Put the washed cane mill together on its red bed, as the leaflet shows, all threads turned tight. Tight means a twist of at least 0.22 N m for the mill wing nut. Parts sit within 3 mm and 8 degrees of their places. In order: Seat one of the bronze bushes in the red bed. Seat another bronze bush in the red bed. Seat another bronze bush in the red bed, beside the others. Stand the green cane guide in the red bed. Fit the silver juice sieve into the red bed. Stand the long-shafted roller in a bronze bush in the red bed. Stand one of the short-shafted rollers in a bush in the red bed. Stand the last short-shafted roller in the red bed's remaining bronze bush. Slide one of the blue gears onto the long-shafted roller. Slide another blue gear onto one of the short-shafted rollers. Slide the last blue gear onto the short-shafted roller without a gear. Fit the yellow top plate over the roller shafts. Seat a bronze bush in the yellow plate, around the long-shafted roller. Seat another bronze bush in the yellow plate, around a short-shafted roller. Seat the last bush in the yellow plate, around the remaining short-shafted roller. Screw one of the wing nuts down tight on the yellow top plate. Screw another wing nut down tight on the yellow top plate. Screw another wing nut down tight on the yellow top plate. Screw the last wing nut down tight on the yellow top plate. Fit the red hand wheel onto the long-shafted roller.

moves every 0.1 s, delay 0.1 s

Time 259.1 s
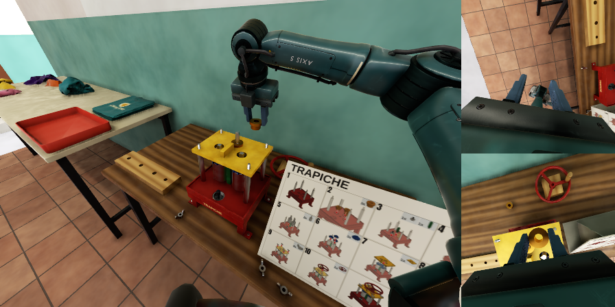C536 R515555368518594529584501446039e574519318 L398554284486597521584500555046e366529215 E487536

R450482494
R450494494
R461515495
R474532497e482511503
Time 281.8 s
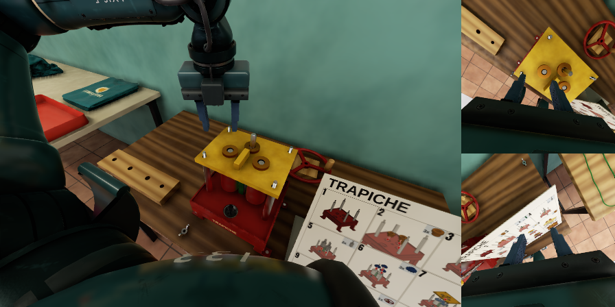C544 R611550256519597517566500425050e625531183 L491554328503599512600498493050e417505323 E529544

L451495519507504500500e458530481
L455495518506504501500e465529481
L460495516506503501500
L470497512505502501500
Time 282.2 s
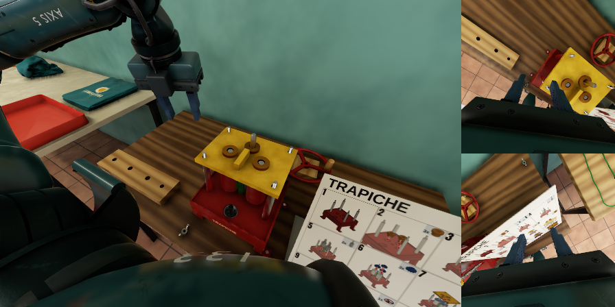C544 R611550256519597517566500425050e625531183 L471552335504598521599498487050e398518315 E529544

L479498508503502501500
L486498506502501501500
L491498504
L496499502
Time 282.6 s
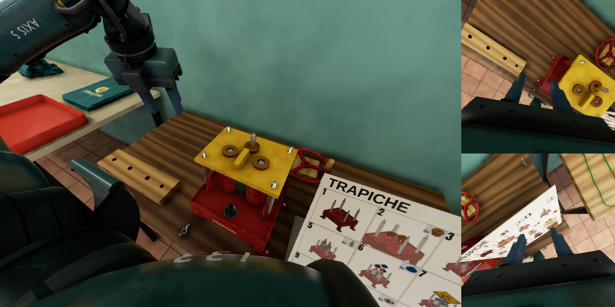C544 R611550256519597517566500425050e625531184 L462551338504597525599500485050e392526310 E529544

hold
hold
hold
L500500500500501500500 B498497504
B495492512
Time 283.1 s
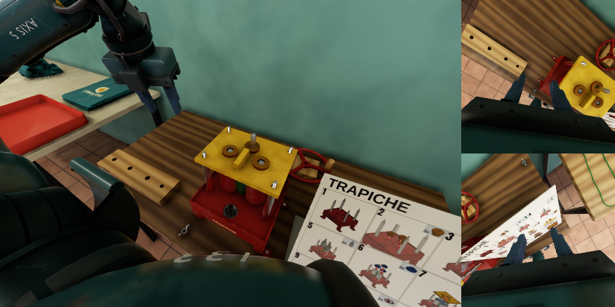C544 R611550256519597517566500425050e625531183 L461551339504597525599500485050e391527310 E529544

B492486521
B489481528
B486476535
B483472542
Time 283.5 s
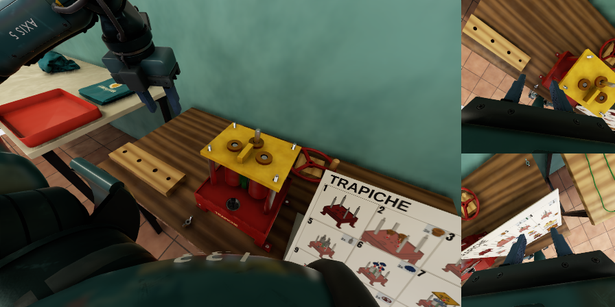C544 R611550256519597517566500425050e624531183 L461551339504597525599500484050e392527312 E529544

B481468547
B480465551
B480463554
B479463555
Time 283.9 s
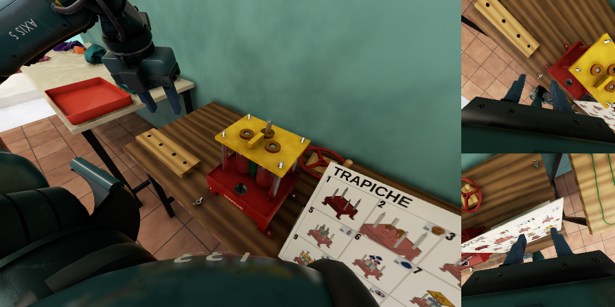C544 R611550256519597517566500425050e623531183 L461551339504597525599500484050e392527314 E529544

B479463555
B480464553
B481466551
B482468547
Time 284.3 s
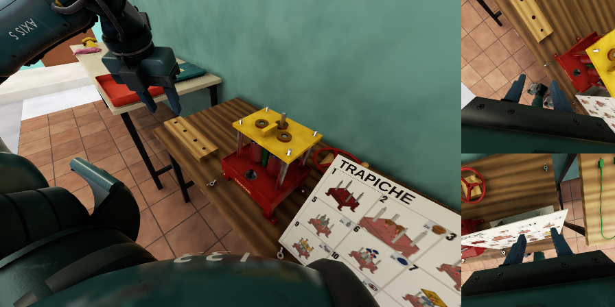C544 R611550256519597517566500425050e623531183 L461551339504597526599500484050e392527314 E529544

B483472542
B486476536
B489481529
B492486521
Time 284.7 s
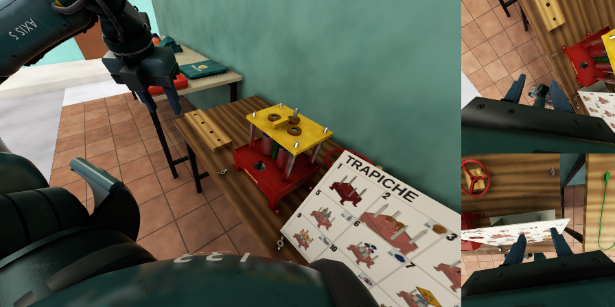C544 R611550256519597517566500425050e624531183 L461551339504597526599500484050e392527312 E529544

B494491513
hold
hold
hold
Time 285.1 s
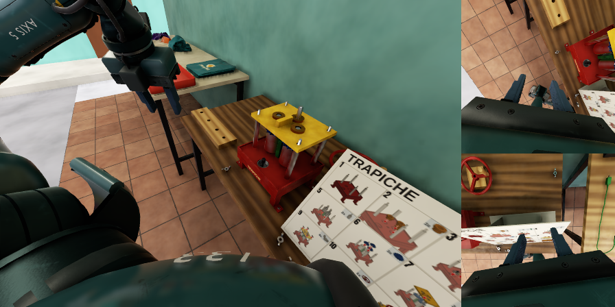C544 R611550256519597517566500425050e625531184 L461551339504597526599500484050e391527310 E529544

hold
hold
E497501
E479504
E451509
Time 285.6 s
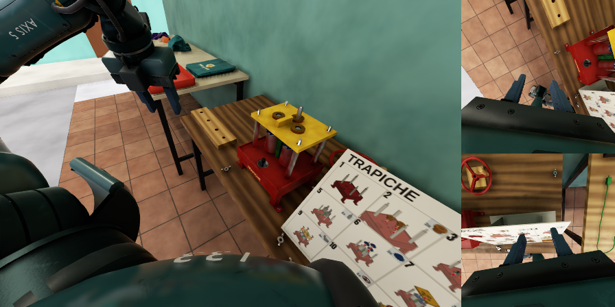C544 R611550256519597517566500425050e625531184 L461551339504597525599500484050e391527309 E529544

E426514
E417516
E431513
hold
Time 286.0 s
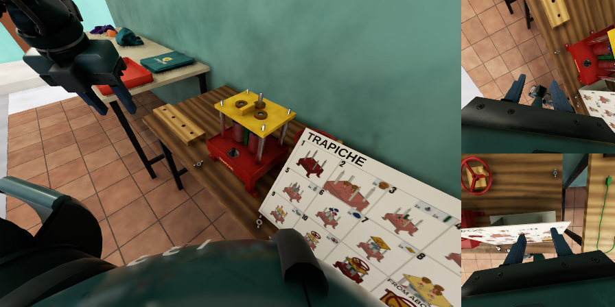C547 R601549284514597522583500444050e633530217 L435550326498597526600500510050e375526280 E514546

hold
hold
hold
hold
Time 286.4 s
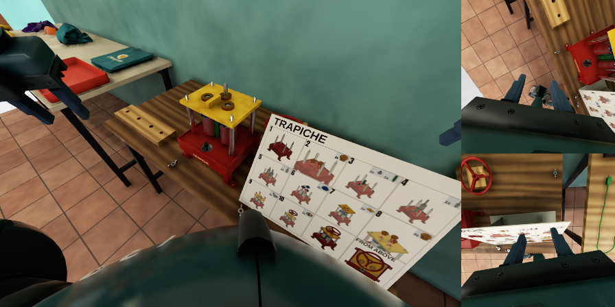C548 R592548298511597524590500456050e633529237 L422550316494597525597500524050e369525262 E506548

hold
hold
L507505498500499500490
L516511496499497499500
L526518494498496498500
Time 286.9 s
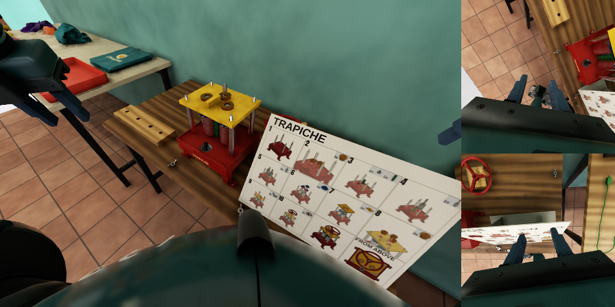C548 R592548298511597524590500456050e633529237 L424551316494597525597500525040e369525262 E506548

L534523493497495498500
L540527491497494498500
L544529490497493497500e518478528
L544530489497493497500e522477531
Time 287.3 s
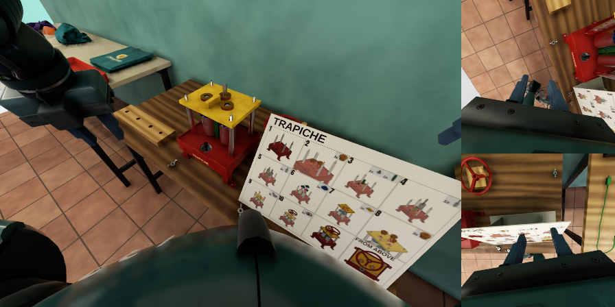C548 R592548298511597524590500456050e633529237 L439561312494598521594498533040e373519270 E506548

L545531489497493497500e528479536
L545531490497493497500e534482539
L545530490497492497500
L545530490497492497500
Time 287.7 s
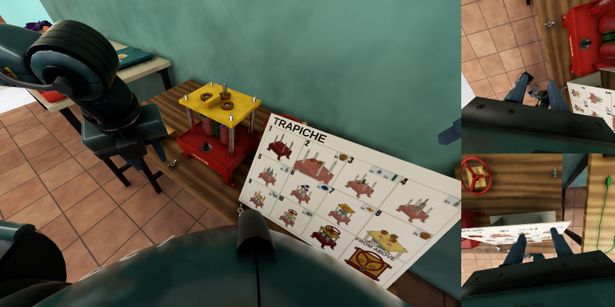C548 R592548298511597524590500456050e633529237 L458574308495599516590497543040e385510286 E506548

L545530490497493497500
L545530490497493497500
L545530490497493497500e554503533
L546530490497493498500
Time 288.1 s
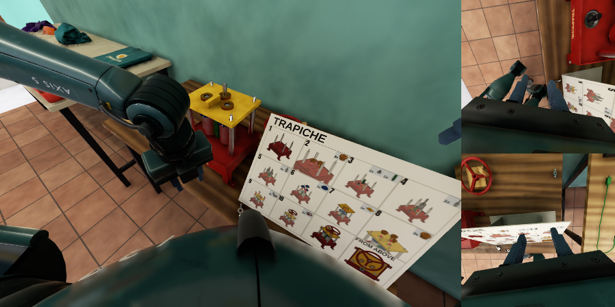C548 R592548298511597524590500456050e633529237 L477588303497599511584497553040e405508303 E506548

L545530491497492498500
L545530491497492498500
L545530491497493498500
L545529491497493498500
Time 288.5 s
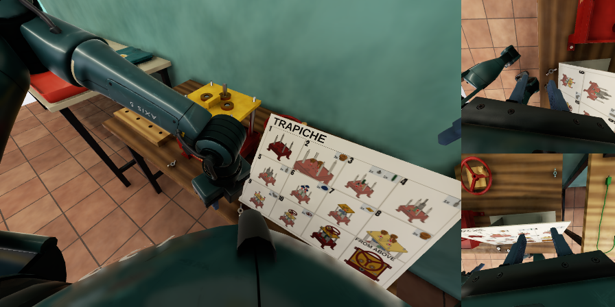C548 R592548298511597524590500456050e633529237 L497601299498600506578498563040e429513314 E506548

L544529491497493498500e547523507
L538526492497494498500e540520503
L532523494498495498500
L520521497499496499500
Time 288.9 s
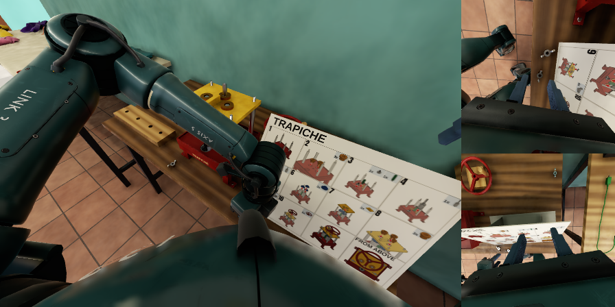C548 R592548298511597524590500456050e633529237 L514613295499600501571500570040e449523318 E506548

L511521499
L504516500
L501510500
L500505500
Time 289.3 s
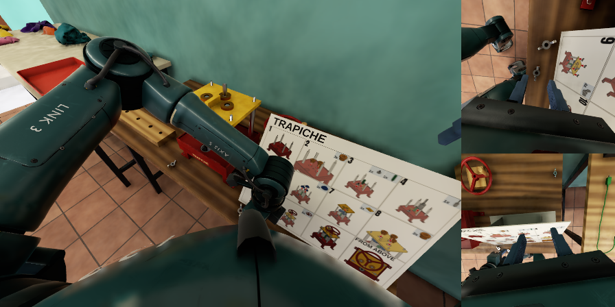C548 R592548298511597524590500456050e633529237 L518621294499600500570500572040e456530318 E506548

hold
L500501501
hold
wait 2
L499506499
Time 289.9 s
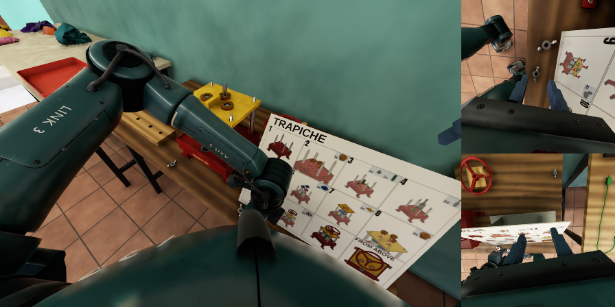C548 R592548298511597524590500456050e633529237 L518622294500600500570500572040e456531318 E506548

L498513498
L498519498
L499522499
L499520499
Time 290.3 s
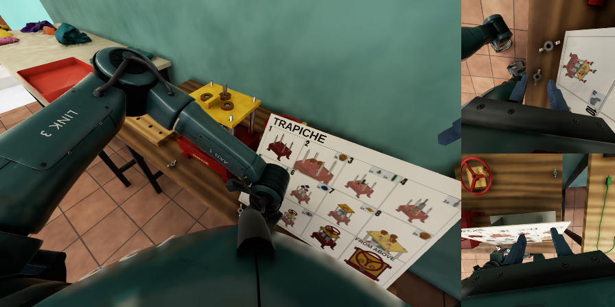C548 R592548298511597524590500456050e633529237 L518627293500600500570500572040e457534318 E506548

L500514499
L500509500
L500506501
L500504500
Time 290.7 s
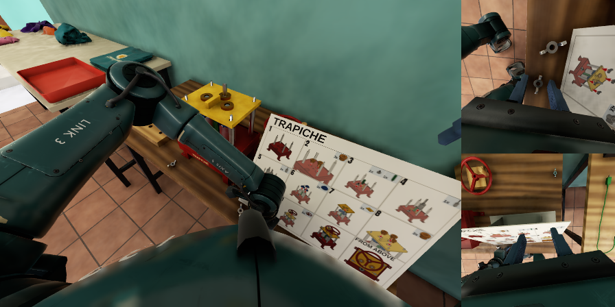C548 R592548298511597524590500456050e633529237 L517633293500600500570500572040e459538318 E506548

hold
L500500500
L500500500500500500460
hold
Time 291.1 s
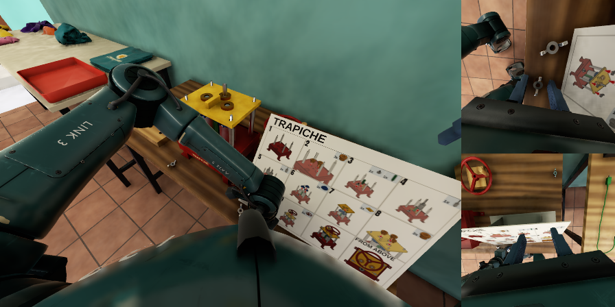C548 R592548298511597524590500456050e633529237 L517634293500600500570500572039e459539318 E506548

hold
hold
hold
hold
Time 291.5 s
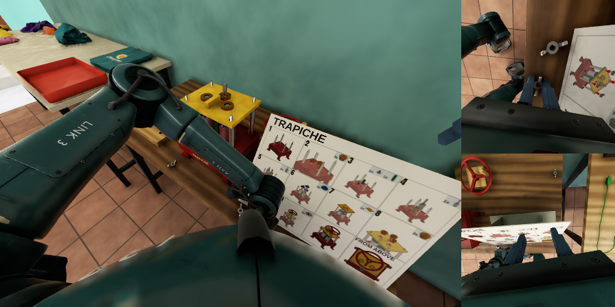C548 R592548298511597524590500456050e633529237 L517634293500600500570500572017e459539318 E506548

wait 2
L500491500
L500481500
L499470502500499500500
L498462505500498500500
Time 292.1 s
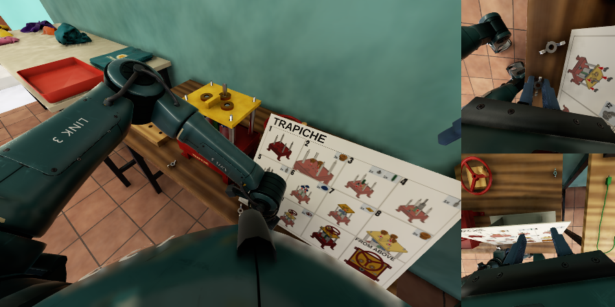C548 R592548298511597524590500456050e633529237 L517630293500600500570500572017e458536318 E506548

L496455510499496500500
L495453515499495500500e481469498
L493454521500493500500
L491457526500491500500
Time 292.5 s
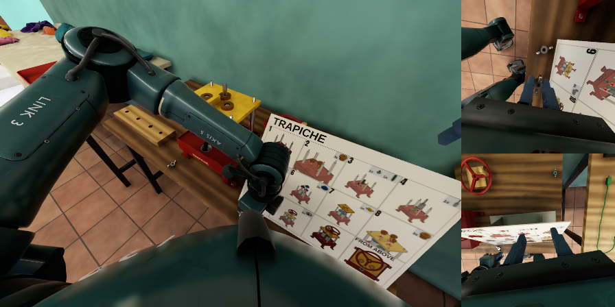C548 R592548298511597524590500456050e633529237 L516612297500600500566500576017e451525318 E506548

L489459531500489500500
L488461533500488501500
L488462534500487501500
L488462534500487500500
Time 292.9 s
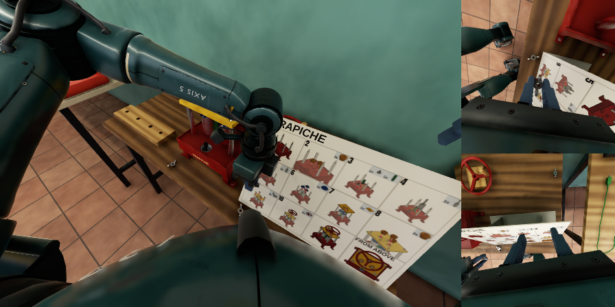C548 R592548298511597524590500456050e633529237 L511594310500600500553500585017e440516316 E506548

L488462535500487500500
L488462535500488501500
L488463534500488501500
L488463533500488500500
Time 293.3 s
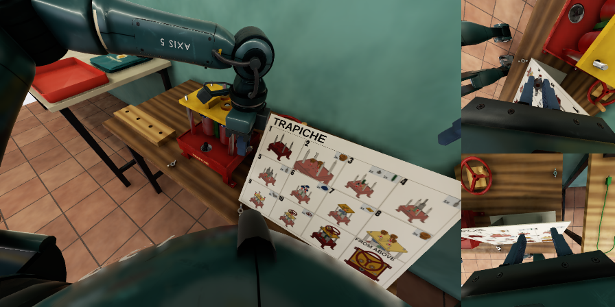C548 R592548298511597524590500456050e633529237 L506577325499600499536501593017e433510314 E506548

L489464533501488500500e498487494
L489467531501489500500e501487494
L491473525500491501500
L493481519500493500500
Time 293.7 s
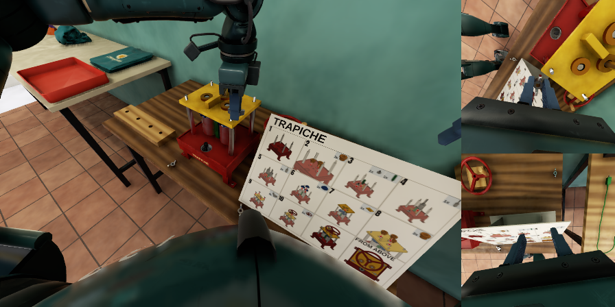C548 R592548298511597524590500456050e633529237 L501562339499600500519500598017e431505311 E506548

L496496513501495500500
L498508507
L499511503
L500508501500500500500
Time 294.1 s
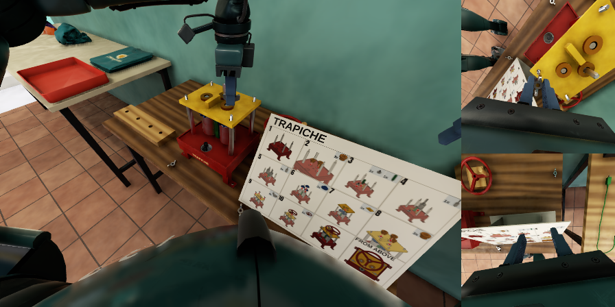C548 R592548298511597524590500456050e633529237 L499559345499600500511500599017e432505311 E506548

L500505500
hold
hold
L500500500
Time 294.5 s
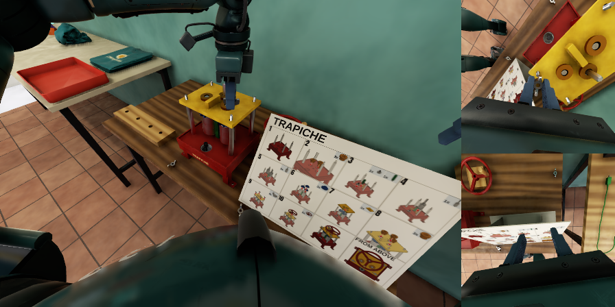C548 R592548298511597524590500456050e633529237 L499561345499600500511500599017e432506312 E506548

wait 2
L500506500
L500512500499500500500
L500515500
L500514500
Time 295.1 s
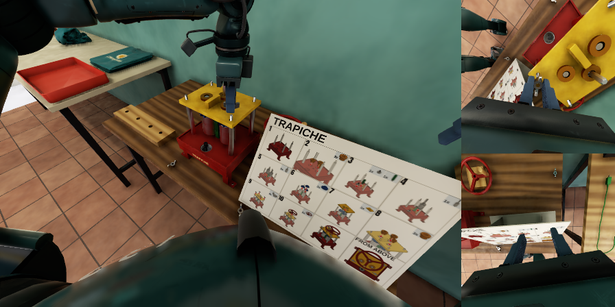C548 R592548298511597524590500456050e633529237 L499565345499600499511501599017e432507312 E506548

L500511500
L500508500
hold
L500501500500500499500
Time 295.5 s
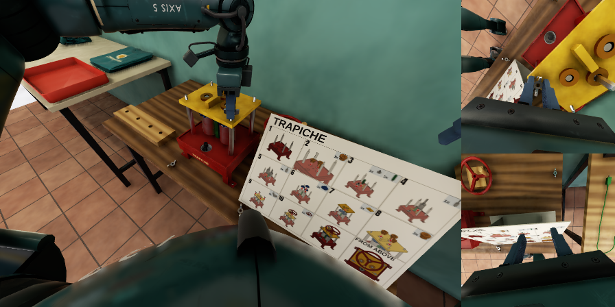C548 R592548298511597524590500456050e633529237 L499569345499600499511501599017e432509313 E506548

hold
hold
L500501500500476500500
L500501499500452500500e503489496
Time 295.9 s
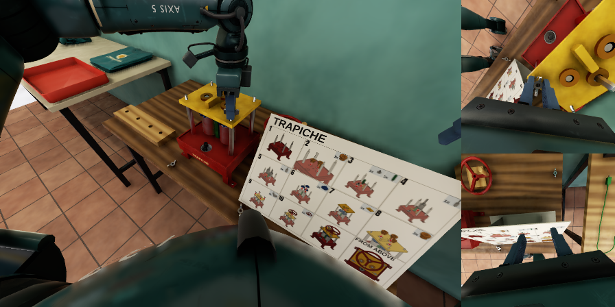C548 R592548298511597524590500456050e633529237 L499569345500600499507501600017e431509313 E506548

L500501499500443501500
L500500500500443500500
L500501500500442500500
L501501500500442500500
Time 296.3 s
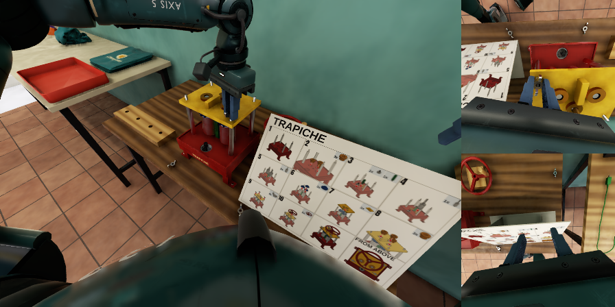C548 R592548298511597524590500456050e633529237 L499570345500600499430500572017e432505312 E506548

L501501500500443500500e507488495
L500501500500442500500
L500501500500442500500
L500501500499446500500
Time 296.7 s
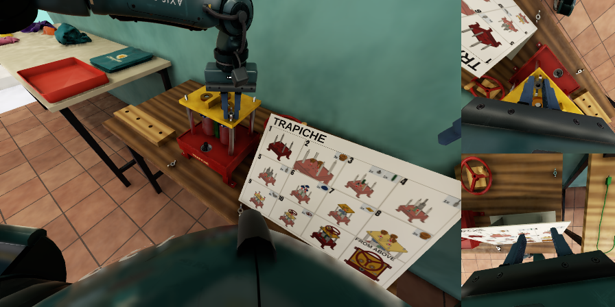C548 R592548299511597524590500456050e633529237 L499570345500600499400500494017e434500309 E506548

L500502500500466500500
L500504500500492500500
L500503500500521500500e500503502
L499501500500544500500
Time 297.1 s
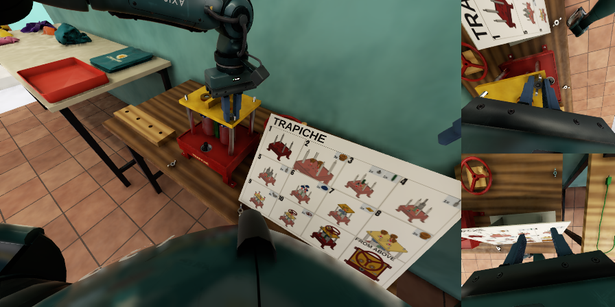C548 R592548298511597524590500456050e633529237 L499571345500600499408499460017e436498308 E506548

L499501500500554500500
L499501500500556500500
L500501500500556500500
L500501501500556500500
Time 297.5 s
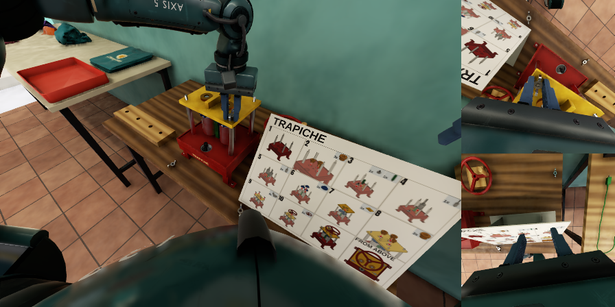C548 R592548298511597524590500456050e633529237 L499571345499600499407500537017e434502310 E506548

L500501501500555500500e496510504
L500501500500555499500
L500501500500556499500
L500501500500556500500
